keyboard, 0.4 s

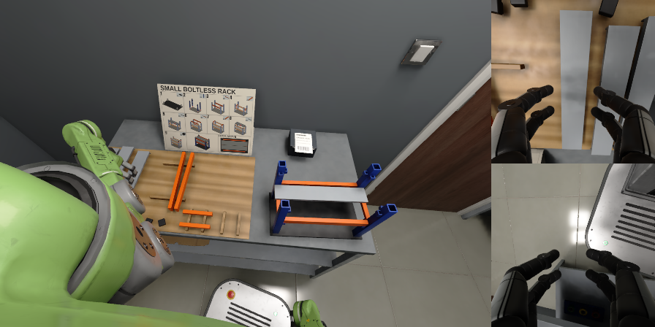R 251 1109 -29, 19 98 -8, -98 19 2, 40, tips 18 -28 147, 18 28 147, -18 28 147, -18 -28 147. L -495 728 440, 1 100 -1, -100 1 9, 60, tips 18 38 146, 18 -38 146, -18 -38 146, -18 38 146. Base. Head 20 55. Camera 1626, 0 82 57, 100 0 0

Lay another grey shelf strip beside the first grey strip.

L> d1 f29 w18 x1
